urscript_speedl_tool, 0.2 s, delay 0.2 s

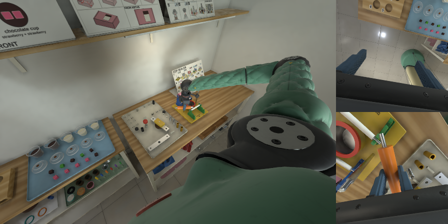R 133 682 685, 0 100 0, 4 0 -100, 26. L -847 236 -19, 0 100 0, 79 0 61, 110. Base. Head -38 47. Camera 830, 0 73 68, 100 0 0

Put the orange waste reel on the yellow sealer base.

speedl(in_tool([0.180, 0.030, -0.045, 0.01, -0.01, -0.71]), a=5) # right
rq_move(255) # right
speedl(in_tool([-0.002, 0.002, -0.001, 0.00, 0.00, 0.00]), a=5) # left
rq_move(0) # left
set_base([0.000, 0.000, 0.00])
set_head([0.00, 0.00])
